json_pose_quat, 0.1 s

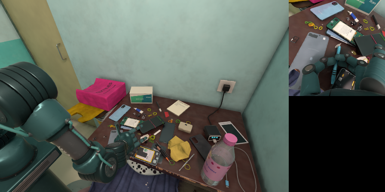R 331 -430 24, 71 29 -64, 54 -81 24, 1, tips 0 -12 129, 35 97 134, 12 3 129, -12 10 131, -35 94 137. Camera -33 -712 621, 74 34 -58, 38 -92 -5
{"arm": {"position": [0.331, -0.430, 0.024], "rotation": [0.013, -0.851, -0.312, -0.422], "gripper": 0.001, "thumb": [0.000, -0.012, 0.129], "index": [0.035, 0.097, 0.134], "middle": [0.012, 0.003, 0.129], "ring": [-0.012, 0.010, 0.131], "little": [-0.035, 0.094, 0.137]}}

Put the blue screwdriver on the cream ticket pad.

{"arm": {"position": [0.331, -0.430, 0.044], "rotation": [0.014, -0.851, -0.311, -0.422], "gripper": 0.000, "thumb": [0.000, -0.009, 0.127], "index": [0.035, 0.091, 0.138], "middle": [0.012, 0.003, 0.130], "ring": [-0.012, 0.006, 0.129], "little": [-0.035, 0.094, 0.136]}}
